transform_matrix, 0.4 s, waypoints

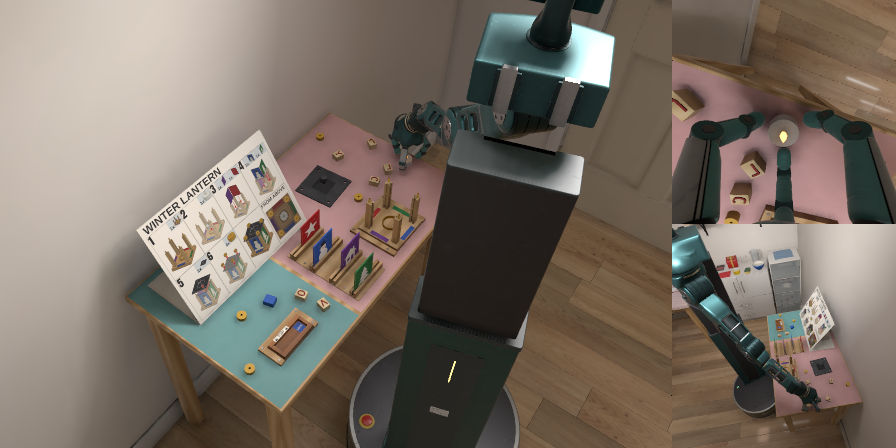R 517 275 23, 9 0 -100, -48 -88 -5, 53, tips 0 -35 153, 30 17 153, -30 17 152. Base. Camera -913 44 1469, 60 19 -78, 31 -95 1
matrix: 0.872 -0.480 0.093 0.517 -0.483 -0.876 0.003 0.275 0.080 -0.048 -0.996 0.023; gripper: 0.053; thumb: 0.000 -0.035 0.153; index: 0.030 0.017 0.153; middle: -0.030 0.017 0.152
base: 0.000 0.000 0.000

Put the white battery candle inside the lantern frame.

matrix: 0.872 -0.480 0.094 0.517 -0.482 -0.876 0.003 0.275 0.081 -0.048 -0.996 0.023; gripper: 0.041; thumb: 0.000 -0.028 0.153; index: 0.023 0.013 0.153; middle: -0.025 0.015 0.152
